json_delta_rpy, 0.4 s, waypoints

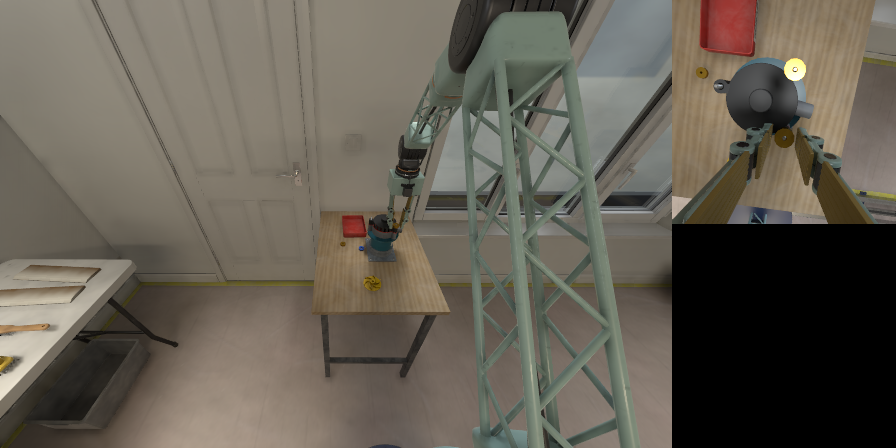R 867 -60 217, 0 0 -100, 1 -100 0, 37. Base. Camera 67 210 830, 79 0 -61, 0 -100 0

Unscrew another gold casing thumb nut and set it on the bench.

{"arm": {"position": {"x": -0.2, "y": 0.1, "z": 0.3}, "rotation": {"roll": 0.0, "pitch": -0.1, "yaw": -38.5}}, "base": {"forward": 0.1, "left": -0.2, "turn_left": 0.0}}
